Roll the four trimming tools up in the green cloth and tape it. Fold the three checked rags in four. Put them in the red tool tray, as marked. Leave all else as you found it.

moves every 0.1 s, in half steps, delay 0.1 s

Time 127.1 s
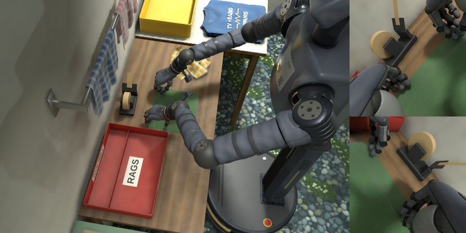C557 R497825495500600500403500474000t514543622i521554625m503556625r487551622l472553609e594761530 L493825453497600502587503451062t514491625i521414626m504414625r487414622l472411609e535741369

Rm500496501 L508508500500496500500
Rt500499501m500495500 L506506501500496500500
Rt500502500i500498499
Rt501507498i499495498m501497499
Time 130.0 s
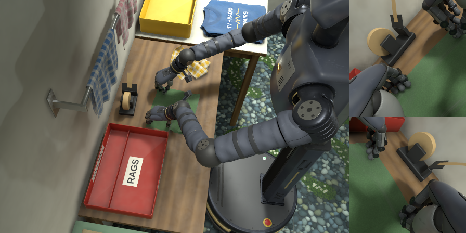C557 R497825495500600500403500474000t513540624i522548625m504550624r487551622l472553609e594761530 L494827454498600501588503453061t514495625i521419626m504419625r487418622l473416609e536743372

L502508498t501494500
Lt502493500
Lt502492500
Lt502491500
Lt502494500m500501500r500501500l500501500
Ri500502500 Lt501496500i500501500r500505500l500505500
Lt501490500i500505500m500503500r500507500l500506500
L498506498t501481499i500509499m500505499l500505500
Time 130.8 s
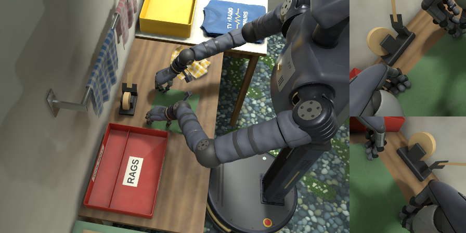C557 R497825495500600500403500474000t513540624i522548625m504550624r487551622l472553609e594761530 L494827453498600501588503453057t515491624i521419626m504419625r487420622l472418609e536743371

Lt502472496i500513498m500507499l500503500
L498508498t502476496i500512498m500508499r500505500l500505500
L498506500t500510501i500493501m500497501r500496500l500496500
Lt499520503i500488501
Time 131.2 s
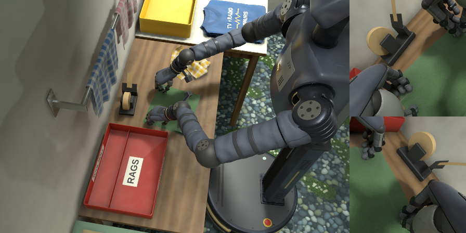C557 R497825495500600500403500474000t513540624i521548625m504550624r487551622l472553609e594761530 L494827453497600502588503453023t516467621i521432624m504427624r487426622l472424609e536743371

L502500500i500486501m500492501
Lt499514501i500495500m500498500
Lt499510501i500500501
Li500502500
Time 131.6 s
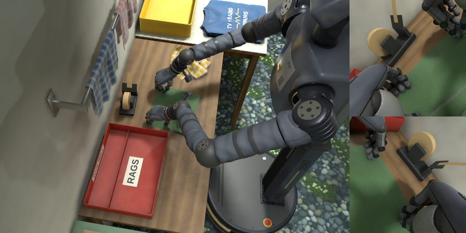C557 R497825495500600500403500474000t513540624i521548625m504550624r487551622l472553609e594761530 L494827454497600502588503453049t515483624i521420625m504420625r487421622l472419609e536743371

hold
Rt501502498
hold
Rt501502499i501503501 Lt500498500i500504500m500504500r500504500l500504500
R500498500t501501500i501507502m500502501r500501500l500502500 L500504498t500489500i500512500m500512500r500512500l500512500
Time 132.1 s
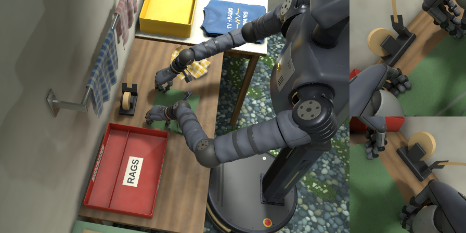C557 R497825495500600500403500474000t513539623i521548625m504550624r487551622l472553609e594761530 L494827454497600502588503453052t515488625i521422625m504421625r487421622l472419609e536743371

R500494500500502500500t501497501i501508501m500506501r500505500l500505500 L500502498500502498500t501498500i500501500m500501500r500506500l500505500
R500490500500504500500t500492501i501510501m500510501r500508500l499508500 L498496498t501488498i500504499m500502499r500505500l500504500
R502488500500506500500t500495501i500510501m500506500r500506500l500506500 L496492499498502498500t501484497i500506499m500503499r500503500l500503500
R504490499500508500500t500491500i499512499m500510500r500509500l500508500 L496490499497504496500t501490498i500505499m500503499r500501500l500501500
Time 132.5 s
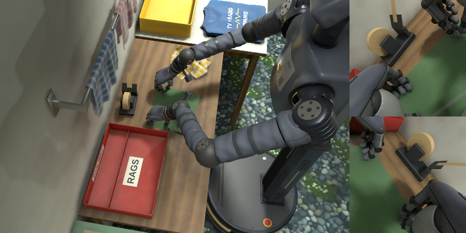C557 R497824495500600500403500475003t514536624i522554627m504556625r487555621l472557609e594761530 L494827454498600501588502453040t515482625i521427625m504426625r487429622l472427609e536743371

R504494499500508498500t501497500i499505499m500503500r500504500l501504500 L496492501t500503500i500496500m500497500r500495500l500495500
R504498499500508498500t501491500i500509499m500509500r500510500l500509500 L494494501500504498500t499512502i500490501m500493501r500491500l500491500
R504500501502508498500t501496500i500504499m500504500r500505500l500505500 L492498500500506498500t499509502i500493501m500496501r500494500l500495500
R506502501502508498500t501492501i499508500m500509500r500509500l500510500 L487500498498508498500t500506501i500496501m500497501r500496500l500497500
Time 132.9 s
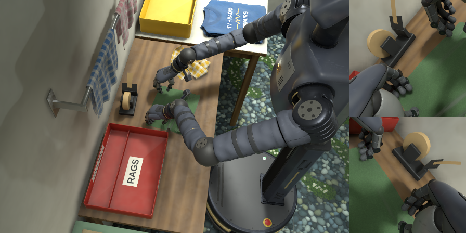C557 R498822495500600500402500481020t514529624i522564626m504564625r487564621l472565609e595762530 L493825454500600500587500450036t515477624i521427625m504426625r487426622l472424609e534741372

R504502501500508498500t500497500i499503500m500504500r500504500l500504500 L487498498498508498500t500502500i500499500m500499500r500499500
R504502501500508498500t500493500i500507500m500507500r500507500l500508500 L488498500500506498500
R504504501500506498500t500497500i500503500m500503500r500503500l500503500 L490500500500506498500
R504504499500504500500t500495500i500505500m500505500r500505500l500505500 L494500499
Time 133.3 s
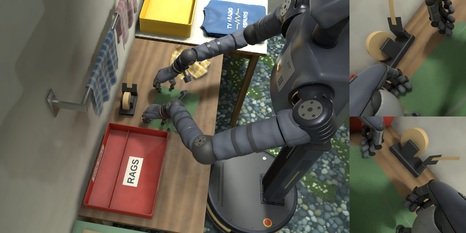C557 R499823495502600500401502487034t515522624i521571625m504572625r487572622l472574609e596763528 L490825453502600499584498446044t515482624i521423625m504423626r487423622l472421609e533739372

R502502502500504500500 L496500499500502500500
Ri500502500r500502500
R500500500
hold
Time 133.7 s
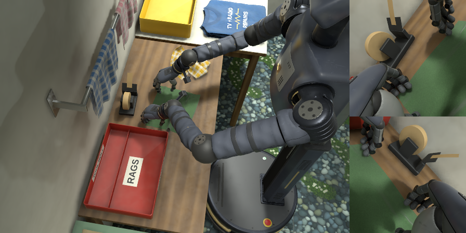C557 R500823495502600500401502490044t515518624i521576625m504577625r487577622l472579609e597763528 L489825453502600499583497444044t515483624i521423625m504423625r487423622l472421609e533738373

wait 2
R500504500 L500502500
R500508500502500500500 L500504502
R500510500 L500504502
R500510500 L500504502
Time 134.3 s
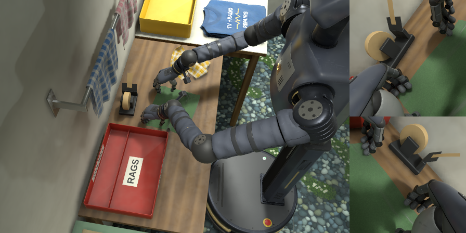C557 R500824495502600501401502490044t515518624i521576625m504577625r487577622l472579609e597764527 L489826453502600499583497444044t515483624i521423625m504423625r487423622l472421609e533739373

R500510500500498498500 L498504500
R500510500 L500504502
L500504500
L500502500
